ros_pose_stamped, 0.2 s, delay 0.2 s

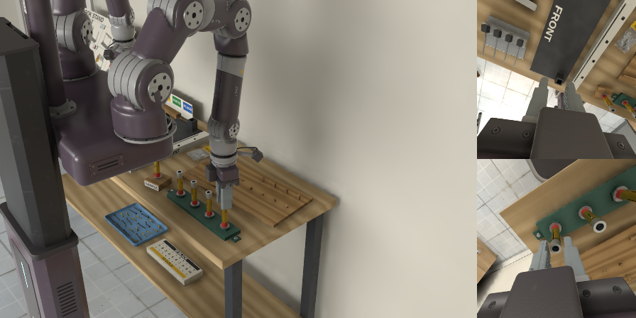R 300 -132 850, 0 0 -100, 27 96 0, 24. L 320 421 982, 0 0 -100, 34 -94 0, 27. Base. Camera -435 -1180 1749, 51 69 -52, 80 -60 0
right_pose: {position: {x: 0.2997, y: -0.1321, z: 0.8499}, orientation: {x: -0.134, y: -0.991, z: 0.000, w: 0.001}}
right_gripper: {position: 0.0241}
left_pose: {position: {x: 0.3195, y: 0.4212, z: 0.9819}, orientation: {x: 0.985, y: 0.172, z: -0.002, w: 0.000}}
left_gripper: {position: 0.0268}
base: {forward: 0.0000, left: 0.0000, turn_left: 0.000}

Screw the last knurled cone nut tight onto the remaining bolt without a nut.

right_pose: {position: {x: 0.2994, y: -0.1328, z: 0.8493}, orientation: {x: -0.135, y: -0.991, z: 0.000, w: 0.001}}
right_gripper: {position: 0.0000}
left_pose: {position: {x: 0.3197, y: 0.4211, z: 0.9819}, orientation: {x: 0.985, y: 0.172, z: -0.002, w: 0.000}}
base: {forward: -0.0002, left: 0.0001, turn_left: 0.000}
